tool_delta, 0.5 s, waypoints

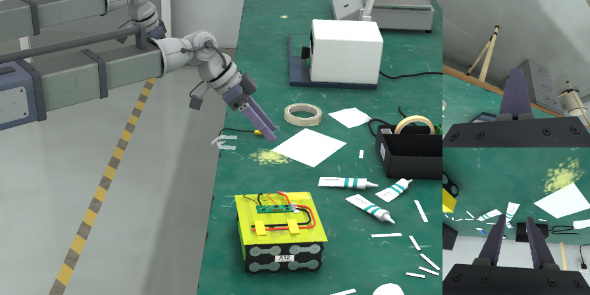R 113 655 1225, 64 77 -3, 5 0 100, 35. L -148 696 1661, 26 94 22, -65 0 76, 0. Camera 1525, 1 49 87, 100 -1 0

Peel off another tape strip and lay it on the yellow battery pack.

R610636439501520503500 L500500500500500500501
